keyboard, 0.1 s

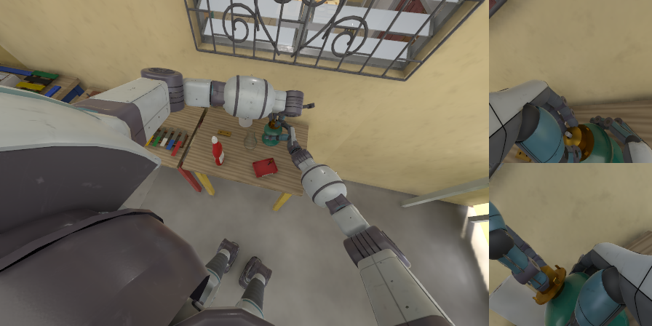R 165 751 597, -81 27 52, 55 2 84, 97, tips 21 -5 154, 30 113 154, 6 111 154. L 162 670 593, 0 100 0, 32 0 -95, 28, tips 20 -34 153, 34 -83 155, 9 -81 154. Base. Camera 834, 0 89 45, 100 0 0

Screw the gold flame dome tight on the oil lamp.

R> x15 L> e11 x15
